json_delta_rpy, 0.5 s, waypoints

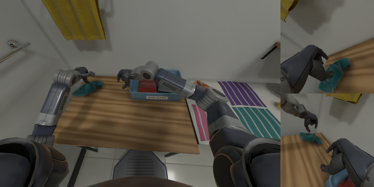R 519 122 187, -6 43 -90, 79 57 22, 27, tips 15 18 124, 15 76 125, 6 44 74, -10 40 66, -21 39 59. L 592 365 163, 30 8 -95, -92 -22 -31, 26, tips 15 -18 124, 15 -75 125, 6 -43 74, -10 -40 66, -21 -39 60. Base. Head 0 52. Camera 109 1 615, 61 0 -79, 0 -100 0

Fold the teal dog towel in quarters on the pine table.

{"right": {"position": {"x": -0.1, "y": 0.1, "z": 0.1}, "grip": 0.29, "thumb": {"thumb_x": 0.1, "thumb_y": -0.3, "thumb_z": 0.0}, "index": {"index_x": 0.0, "index_y": 0.1, "index_z": 0.0}, "middle": {"middle_x": 0.4, "middle_y": 0.0, "middle_z": 0.4}, "ring": {"ring_x": 0.0, "ring_y": -0.1, "ring_z": 0.0}, "little": {"little_x": 0.2, "little_y": 0.0, "little_z": 0.0}}, "left": {"position": {"x": 24.5, "y": 30.1, "z": -23.1}, "rotation": {"roll": -9.5, "pitch": 8.6, "yaw": 0.7}, "grip": 0.22, "thumb": {"thumb_x": 0.1, "thumb_y": -2.5, "thumb_z": 0.0}, "index": {"index_x": -1.0, "index_y": 2.1, "index_z": 0.0}, "middle": {"middle_x": -0.4, "middle_y": 0.0, "middle_z": -0.6}, "ring": {"ring_x": 0.0, "ring_y": -1.0, "ring_z": 0.0}, "little": {"little_x": 0.0, "little_y": -1.0, "little_z": 0.0}}, "base": {"forward": -0.1, "left": 0.0, "turn_left": 0.0}}
